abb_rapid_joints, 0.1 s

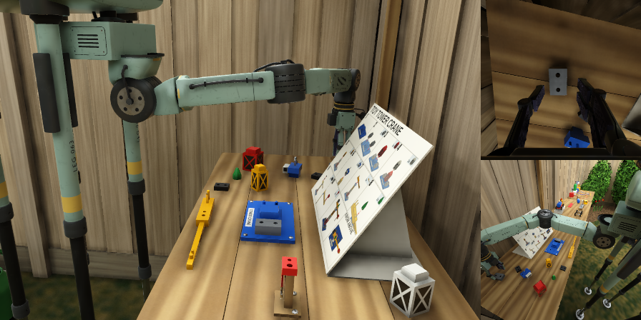R joints -9 97 -97 66 -80 86 52, 706 427 800, -1 0 -100, 38 -93 0, 58. Torso joints 604. Base. Camera 744 -834 1173, -28 91 -31, 96 29 1
MoveAbsJ [-9.0,97.0,-97.2,65.6,-80.3,86.5,51.6], vmax, fine, tool0;
g_MoveTo 57.9;
Set_torso [604.4];
Set_base [0.0,0.0,0.0];

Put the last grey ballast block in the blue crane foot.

MoveAbsJ [-10.1,96.0,-97.8,64.1,-80.9,85.7,50.7], vmax, fine, tool0;
g_MoveTo 50.8;
Set_base [-0.1,-0.3,0.0];
